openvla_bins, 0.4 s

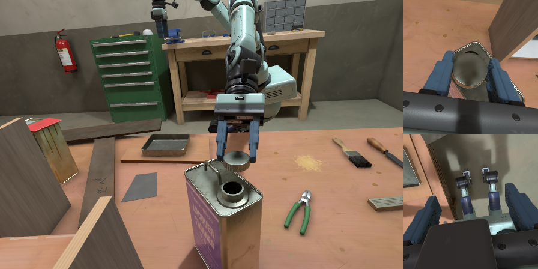R -204 -527 1154, 8 89 45, 9 -46 89, 94. L 64 36 400, -14 88 -45, -97 -3 24, 48. Camera 520, -8 -89 -45

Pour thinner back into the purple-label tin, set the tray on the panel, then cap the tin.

128 128 128 128 128 128 255 122 147 116 127 120 124 102
